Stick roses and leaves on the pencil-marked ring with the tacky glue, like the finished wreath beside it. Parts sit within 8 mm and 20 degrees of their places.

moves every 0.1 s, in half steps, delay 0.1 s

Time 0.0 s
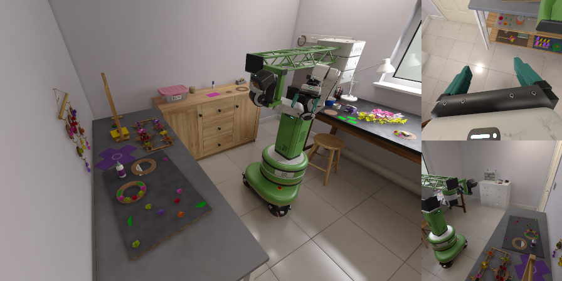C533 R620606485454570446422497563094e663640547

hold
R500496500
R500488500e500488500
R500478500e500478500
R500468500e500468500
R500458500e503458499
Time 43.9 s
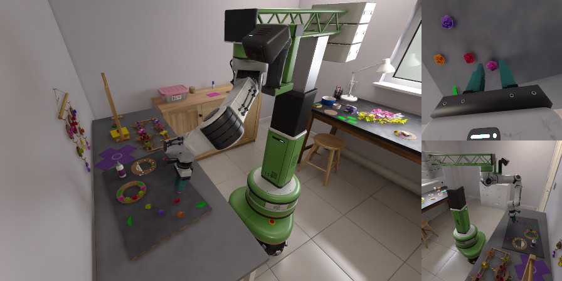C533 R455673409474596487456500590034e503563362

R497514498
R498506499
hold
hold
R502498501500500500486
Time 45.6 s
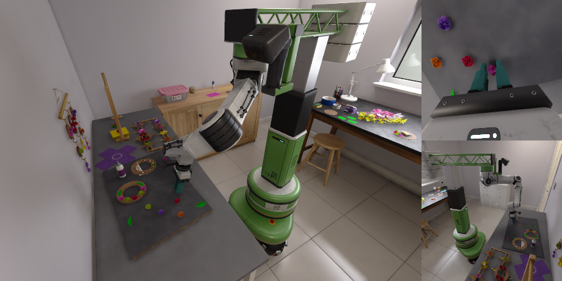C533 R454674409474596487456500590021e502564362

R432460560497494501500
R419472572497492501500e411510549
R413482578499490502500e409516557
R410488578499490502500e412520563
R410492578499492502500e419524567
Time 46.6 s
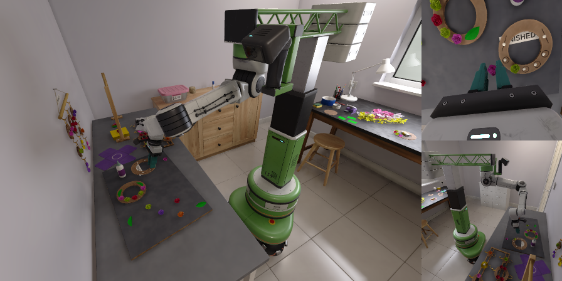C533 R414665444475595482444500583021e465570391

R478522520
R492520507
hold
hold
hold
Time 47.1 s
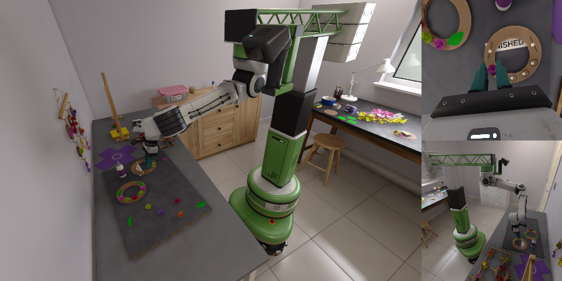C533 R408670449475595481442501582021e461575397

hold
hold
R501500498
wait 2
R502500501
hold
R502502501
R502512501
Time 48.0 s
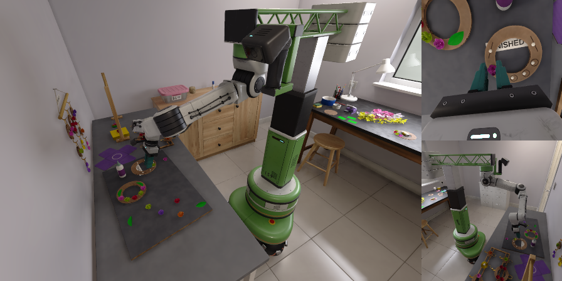C533 R408670449474595481442500582021e461575397

R503522499
R503524499
R501518498
R500512500
R500506500502500501513
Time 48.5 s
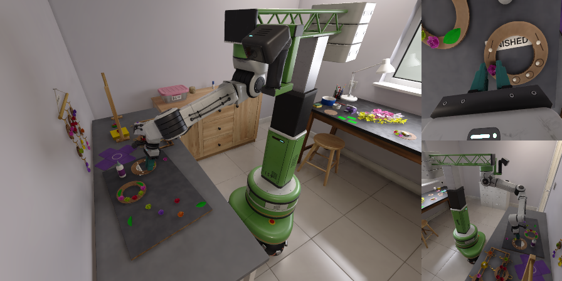C533 R409675449475595481442501582021e461578398

hold
R499502502500500500500
hold
hold
hold
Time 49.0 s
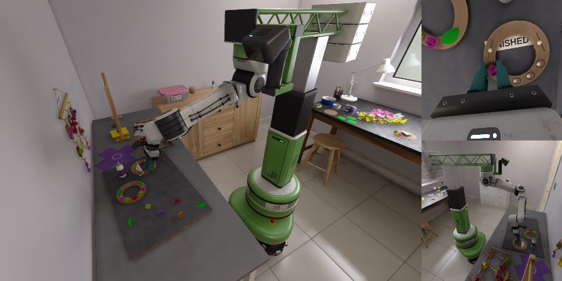C533 R409676449474595482442500582027e461579398

hold
hold
R505484503
R511466501
R518446480e510454469
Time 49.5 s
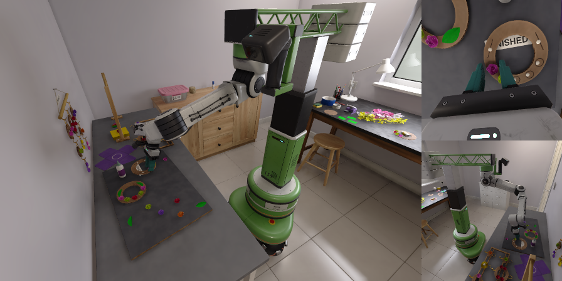C533 R409673449474595482442500582034e461578398

R525436452500502500500
R532442417500504500500
R535456391500506500500
R536472378500506500500
R534482377500506500500e586462424
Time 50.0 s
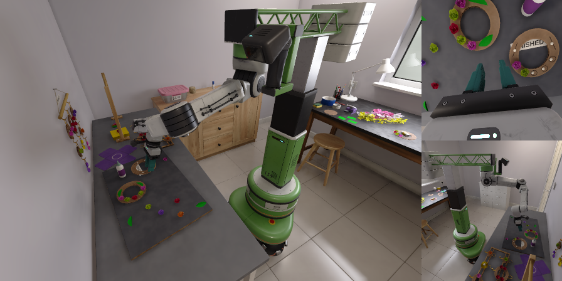C533 R417660430473595483445500583034e471566383

R534490374500506500500e586466436
R531496375498508499500e585470442
R527508382500508500500e578482454
R522518395500506500500
R513526420499504502500
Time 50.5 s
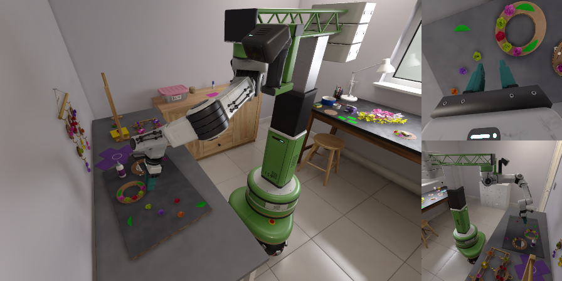C533 R425659398472595484450500587034e494558366

R504538447
R498534471
R498524487
R497512498
R497502501
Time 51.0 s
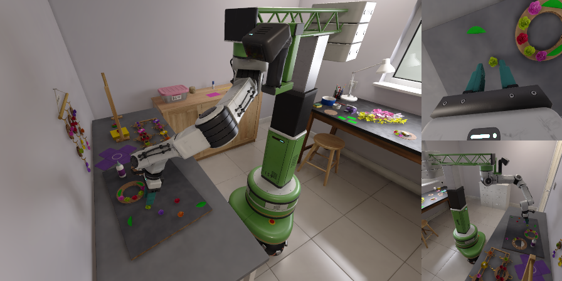C533 R426667388471595484452500587034e500562363

hold
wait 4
R499498502
hold
hold
hold
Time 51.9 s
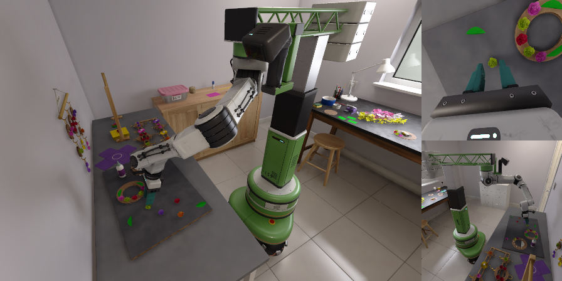C533 R425667388471594484451500587034e499562363

R496516500
R490532497
R489540496
R489538496
R492528498
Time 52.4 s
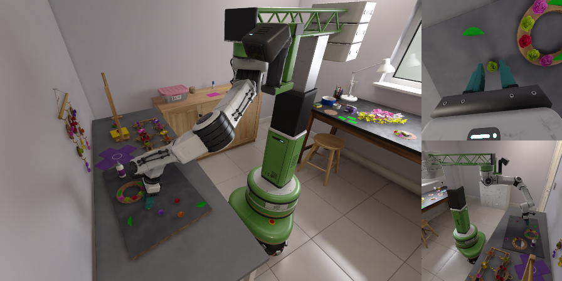C533 R423673387471595484451500587034e498567365

R497514498
R498504499
hold
R500500500
R500498500500500500486
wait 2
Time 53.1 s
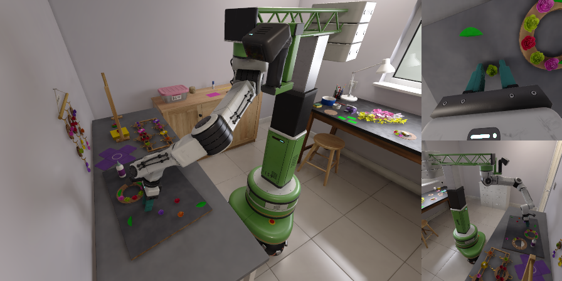C533 R422676387471595484452500587034e497570366

R502500501
hold
hold
hold
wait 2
R500500500
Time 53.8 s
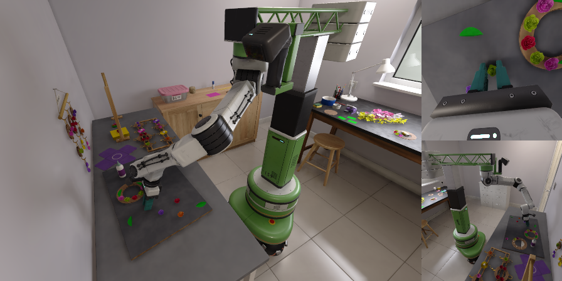C533 R422676387471594484451500587022e497570366

R500492500
R500480500
R496466516500502500500
R488458546500508500500e478470506
R481460579501514498500e462472515
R477470599501520498497e450480525
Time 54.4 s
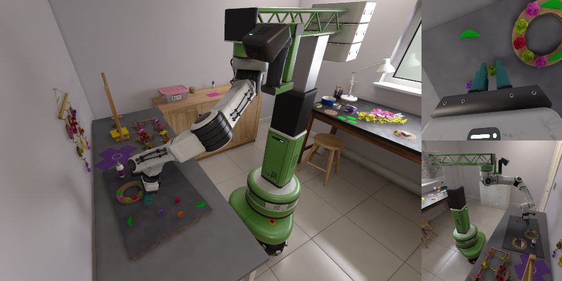C533 R421670391471594485454500589021e495566366

R474478609501524498496
R473484613499526497509
R471488617500528500500
R472492615500528500500
R472494615502528501500
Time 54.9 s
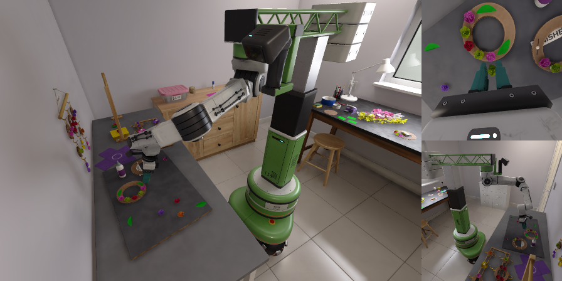C533 R414665419470595492474500597020e480564375

R472494615502528501500e437504559
R473496613501528503500
R473500613499526502500
R474504612499526502500
R474506604501526503500
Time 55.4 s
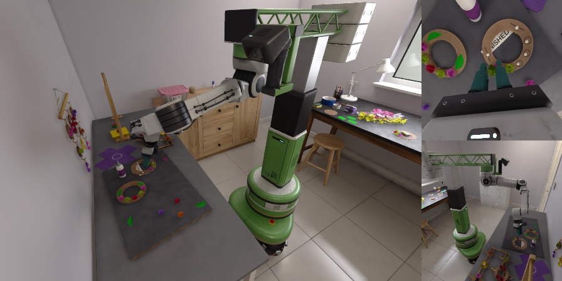C533 R407664450468595500499500600021e465566390

R479510587501522503500
R485518565501514503500e473516549
R490522543500508500500
R496520519500504500500
R500514504
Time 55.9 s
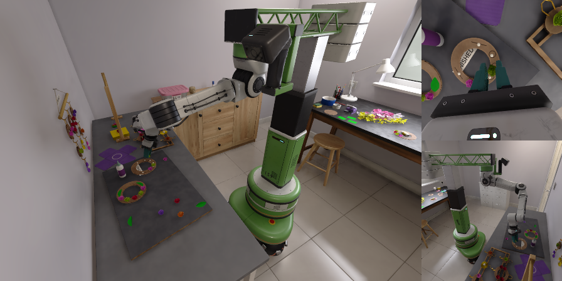C533 R402668470467594505515500599021e456571404

R501506498
hold
hold
hold
hold
R500512500
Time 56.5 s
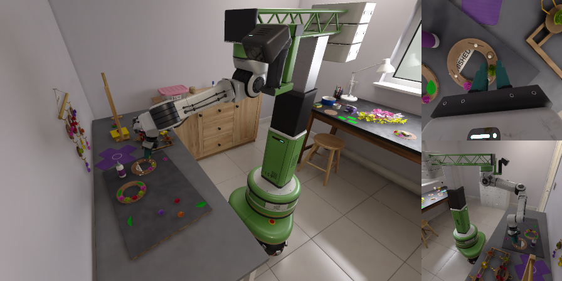C533 R402670471467594505516500599021e456573405

R502524501
R502526501
R500518500
R499512502
R501506503500500500513
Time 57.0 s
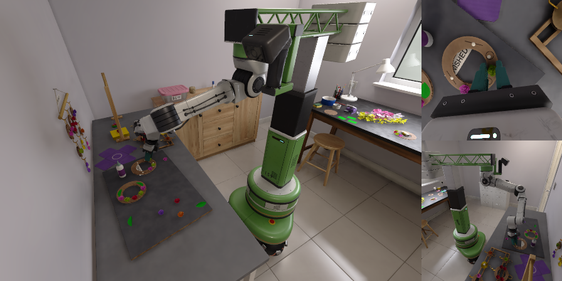C533 R402675471467594505516500599021e456576406

hold
hold
hold
R500500500
hold
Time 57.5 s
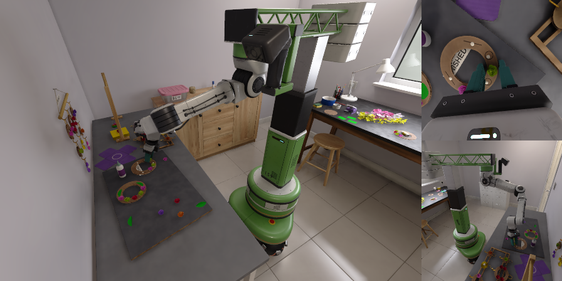C533 R402675471467594505516500599034e456576406

hold
hold
R505484498
R514468499
R539448499
R569440500501502498500e511448465
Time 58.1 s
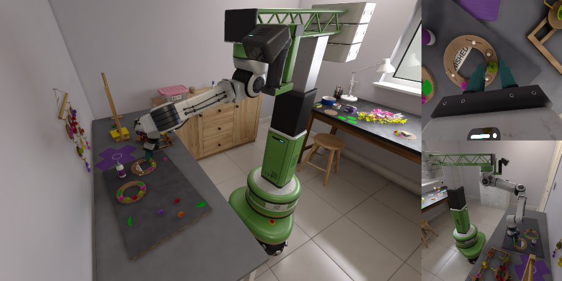C533 R404671471467594505516500599034e456574405

R591448501499504497500e513452464
R599470503497506496500
R584498506497506496500
R557520504
R528526504
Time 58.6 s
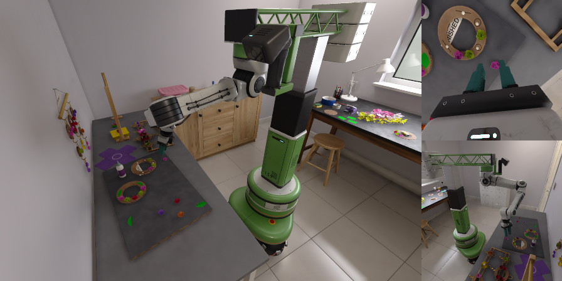C533 R426663471469595506520501598034e459566398

R505522503501500498500
R497514501
hold
hold
hold
R495514502
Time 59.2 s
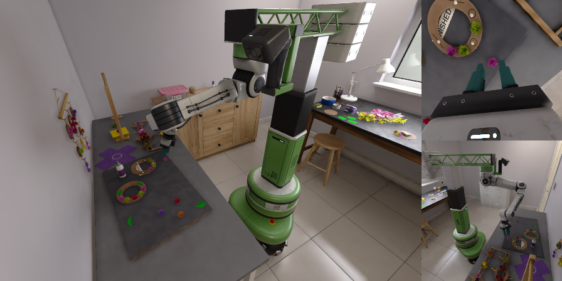C533 R428667472470595506520500598034e459570398

R491530504
R488540505
R489538503
R493528501
R496514500
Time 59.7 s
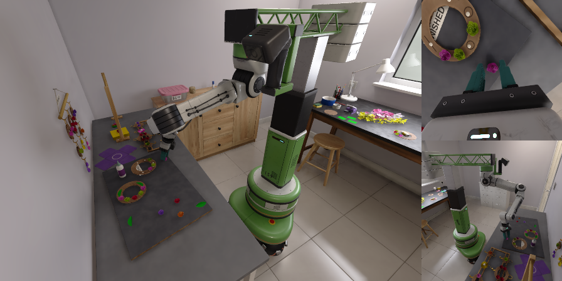C533 R425675473470595506520500598034e459575400

R497504501
hold
hold
R500500500500500500486
hold
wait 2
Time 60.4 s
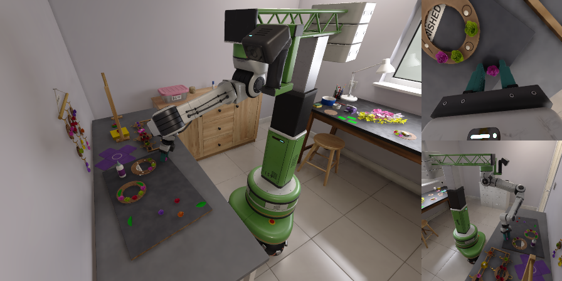C533 R425677472470595506520500598034e459576401

hold
hold
hold
hold
hold
hold
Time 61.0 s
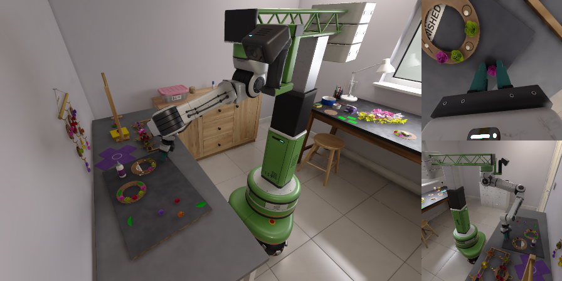C533 R425677472470595506520500598022e459576401

R502482501
R494462499500498500500
R458446497500490500500
R420442496499482502500
R392458497501476503500e478478531
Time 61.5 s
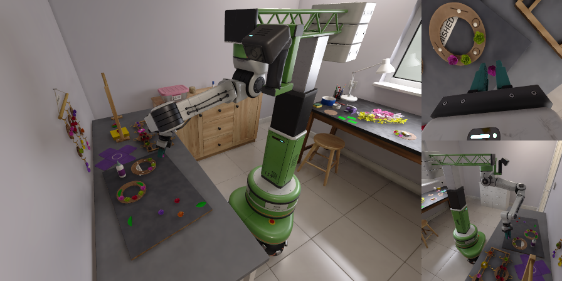C533 R419668472469595505515500599021e458572400

R383478496500470504500
R399504496501474503500
R428520498501484503500
R463526497501492503500
R488524500
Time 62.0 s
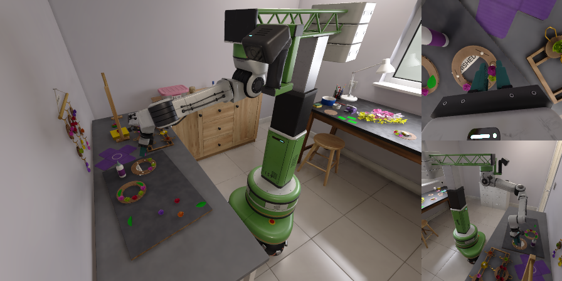C533 R394667471467594499495500600021e453573410

R498516499
hold
hold
hold
R500512500
R500522500
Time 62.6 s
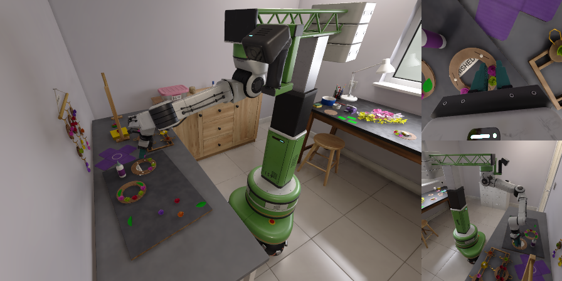C533 R394670471466594498495500600021e453575411

R501526503
R499518502
R502512501
R501506498500500500513
R500502500
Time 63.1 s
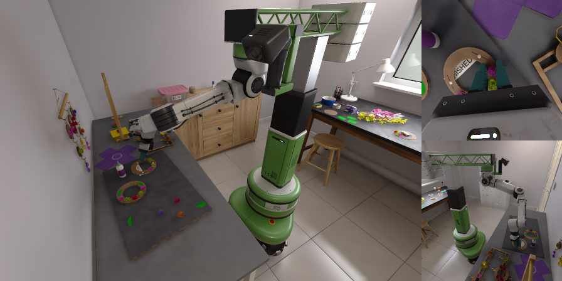C533 R394675471466594498495500600021e453579412

hold
hold
hold
R500500500
hold
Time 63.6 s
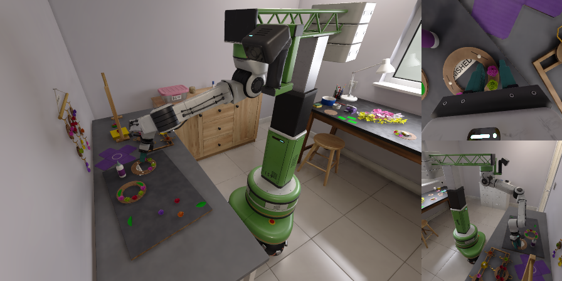C533 R394675471466594498495500600034e453579413

hold
R504486500
R511470497e498472487
R520450484500494500500
R528442463503486499480
R527452428506470497500
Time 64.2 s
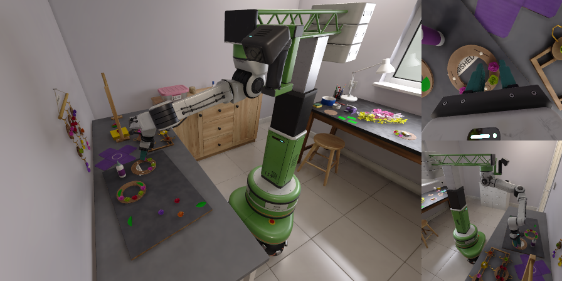C533 R396670470466594498493500600034e454574410

R524470396510452494500
R522482382512440495500e550488423
R522488379514434496500
R519492380513430498500
R519494380510430499500
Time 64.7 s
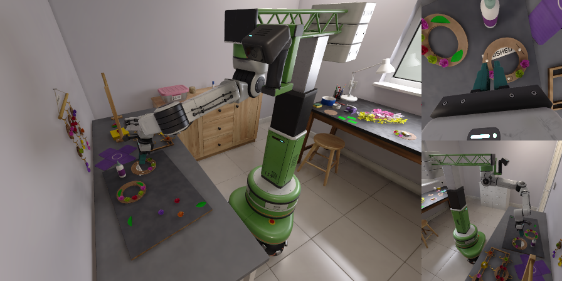C533 R402661444471595493452492587014e465569390

R519494380509430500500e555502446
R520496378509430500500e555500451
R517498379509430500500e555500455
R517500379506432501500
R517502379505432503500
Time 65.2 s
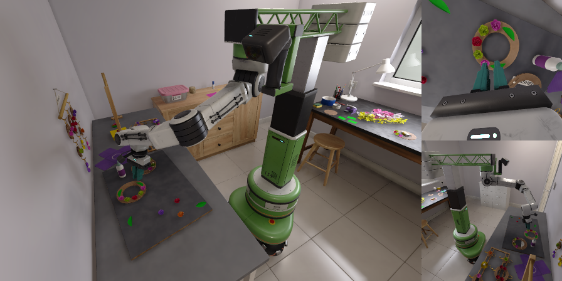C533 R407660412478597486409485539014e480570375

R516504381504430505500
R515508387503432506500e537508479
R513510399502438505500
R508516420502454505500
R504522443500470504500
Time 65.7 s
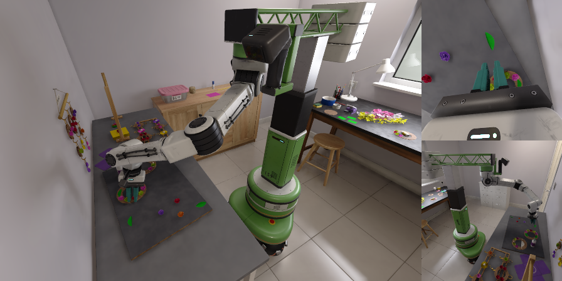C533 R411662382486597478404481479014e491573369

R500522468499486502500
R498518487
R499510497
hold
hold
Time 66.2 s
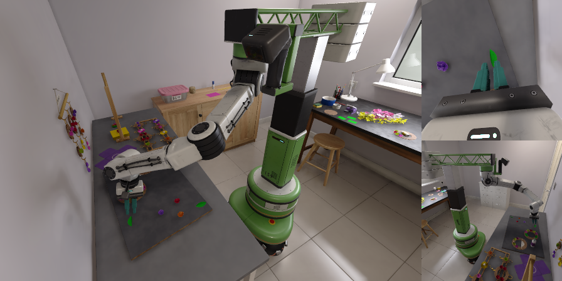C533 R412667374487596477408480465014e493577369

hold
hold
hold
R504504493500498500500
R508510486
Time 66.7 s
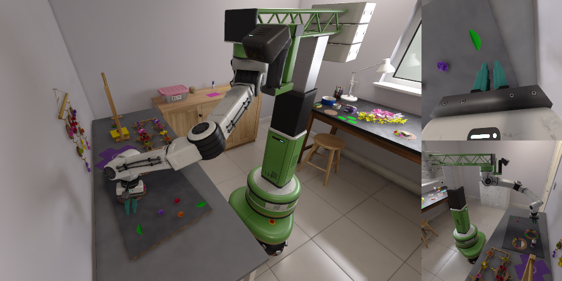C533 R412667374487596477408480466014e493577369

R508520482
R505526482
R502532485
R500534488
R498526495
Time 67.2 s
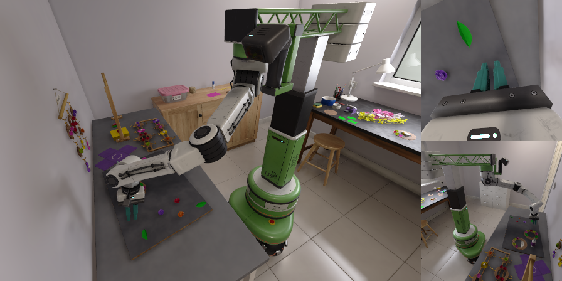C533 R413673369488596477409480465014e494581369

R499512497e494502503
R498504499
hold
hold
R502498501500500500496
